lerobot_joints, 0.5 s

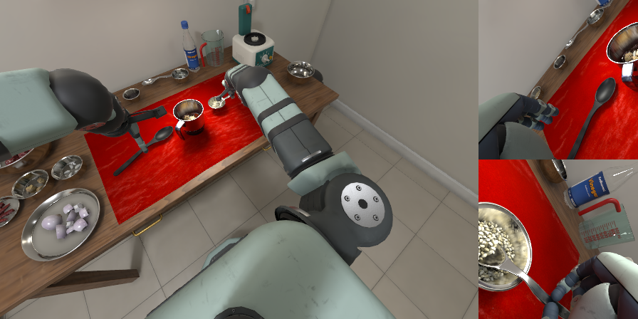R joints 98 11 -21 46 -6 -11 3, 696 -429 51, 2 -25 -97, 98 -17 6, 1, tips 15 28 90, 15 46 93, 5 38 52, -9 37 47. L joints 137 5 62 103 61 -4 7, 503 -1 260, 0 0 -100, -100 0 0, 81, tips 13 10 103, 18 -89 104, 3 -89 105, -11 -90 102. Torso joints 685. Camera 109 -41 642, 40 -30 -86, -60 -80 0
{"right_j1.pos": 98.1, "right_j2.pos": 10.7, "right_j3.pos": -21.0, "right_j4.pos": 46.0, "right_j5.pos": -5.9, "right_j6.pos": -10.6, "right_j7.pos": 2.5, "right_grip.pos": 2, "right_thumb_x.pos": 15.3, "right_thumb_y.pos": 27.9, "right_thumb_z.pos": 89.8, "right_index_x.pos": 15.4, "right_index_y.pos": 46.2, "right_index_z.pos": 92.7, "right_middle_x.pos": 5.4, "right_middle_y.pos": 37.6, "right_middle_z.pos": 52.5, "right_ring_x.pos": -8.7, "right_ring_y.pos": 36.5, "right_ring_z.pos": 46.9, "left_j1.pos": 137.3, "left_j2.pos": 4.5, "left_j3.pos": 62.0, "left_j4.pos": 102.6, "left_j5.pos": 61.5, "left_j6.pos": -4.3, "left_j7.pos": 6.6, "left_grip.pos": 100, "left_thumb_x.pos": 12.6, "left_thumb_y.pos": 10.3, "left_thumb_z.pos": 103.3, "left_index_x.pos": 17.7, "left_index_y.pos": -89.0, "left_index_z.pos": 104.3, "left_middle_x.pos": 3.4, "left_middle_y.pos": -89.5, "left_middle_z.pos": 105.3, "left_ring_x.pos": -10.6, "left_ring_y.pos": -90.1, "left_ring_z.pos": 102.1, "t1.pos": 685.4}

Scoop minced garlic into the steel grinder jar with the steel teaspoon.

{"right_j1.pos": 96.0, "right_j2.pos": 19.6, "right_j3.pos": -13.0, "right_j4.pos": 39.3, "right_j5.pos": -13.4, "right_j6.pos": -16.9, "right_j7.pos": 7.1, "right_grip.pos": 0, "right_thumb_x.pos": 16.3, "right_thumb_y.pos": 33.1, "right_thumb_z.pos": 87.6, "right_index_x.pos": 16.8, "right_index_y.pos": 41.6, "right_index_z.pos": 90.2, "right_middle_x.pos": 5.4, "right_middle_y.pos": 37.6, "right_middle_z.pos": 52.4, "right_ring_x.pos": -8.7, "right_ring_y.pos": 36.6, "right_ring_z.pos": 46.8, "left_j1.pos": 137.3, "left_j2.pos": 4.6, "left_j3.pos": 62.0, "left_j4.pos": 102.6, "left_j5.pos": 61.5, "left_j6.pos": -4.3, "left_j7.pos": 6.6, "left_grip.pos": 100, "left_thumb_x.pos": 12.6, "left_thumb_y.pos": 10.3, "left_thumb_z.pos": 103.3, "left_index_x.pos": 17.7, "left_index_y.pos": -89.0, "left_index_z.pos": 104.3, "left_middle_x.pos": 3.4, "left_middle_y.pos": -89.5, "left_middle_z.pos": 105.3, "left_ring_x.pos": -10.6, "left_ring_y.pos": -90.1, "left_ring_z.pos": 102.1, "t1.pos": 685.4}
